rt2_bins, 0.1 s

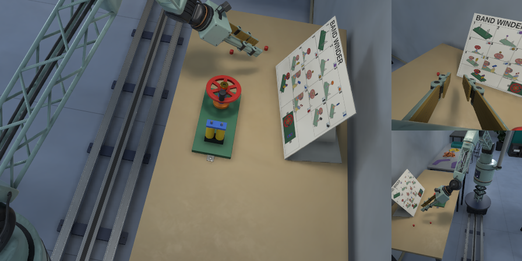R 1024 440 121, 77 -22 -60, -26 -96 1, 41. Base. Camera 194 -571 1331, 31 50 -80, 89 -45 7

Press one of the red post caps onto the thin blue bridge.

0 141 138 119 128 127 132 196 128 128 128
